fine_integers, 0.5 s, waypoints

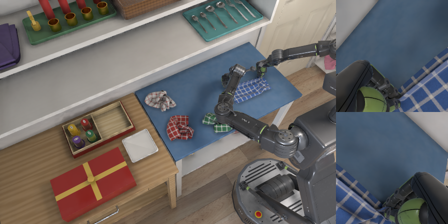R 570 -141 827, -24 0 -97, 97 1 -24, 0, tips 15 44 124, 22 53 127, 3 48 126, -12 47 122, -28 50 109. L 582 75 826, -23 4 -97, -96 17 24, 0, tips 14 -41 125, 22 -49 125, 4 -47 126, -12 -47 122, -27 -49 109. Base. Camera -221 855 2206, 50 -21 -84, -44 -90 -4
57046,-14071,82724,-20815,-20983,2545,0,1478,4432,12442,2232,5332,12655,323,4848,12606,-1248,4744,12183,-2791,4956,10912,58225,7478,82621,19064,-22839,-2722,0,1443,-4071,12497,2215,-4854,12511,393,-4730,12595,-1248,-4708,12164,-2724,-4900,10925,0,0,0

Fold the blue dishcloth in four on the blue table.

57055,-14088,82713,-20813,-20984,2546,3184,1503,2378,12443,2141,6941,12536,416,6936,12565,-1207,7032,12138,-2830,7120,10931,58204,7488,82619,19065,-22841,-2731,3201,1513,-2366,12496,2046,-7064,12561,383,-7008,12510,-1230,-6980,12136,-2810,-7133,10925,5,3,0
